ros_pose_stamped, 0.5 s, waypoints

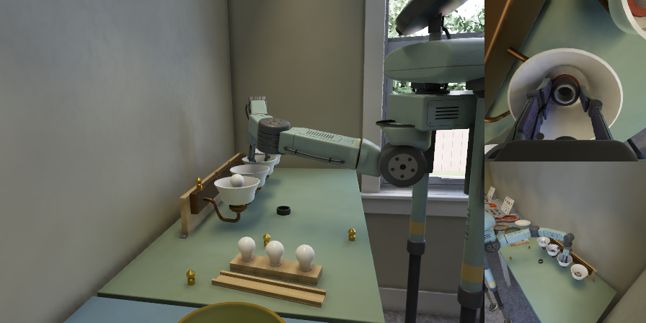R 574 -503 120, 0 0 -100, -93 -38 0, 46. Base. Camera 645 953 454, 0 -98 -21, -100 1 -5
pose: {position: {x: 0.5739, y: -0.5034, z: 0.1195}, orientation: {x: 0.830, y: -0.558, z: 0.000, w: 0.001}}
gripper: {position: 0.0464}
base: {forward: 0.0000, left: 0.0000, turn_left: 0.000}

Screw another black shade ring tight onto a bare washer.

pose: {position: {x: 0.5737, y: -0.5024, z: 0.1195}, orientation: {x: 0.777, y: -0.629, z: -0.001, w: 0.001}}
gripper: {position: 0.0559}
base: {forward: 0.0000, left: -0.0001, turn_left: 0.000}
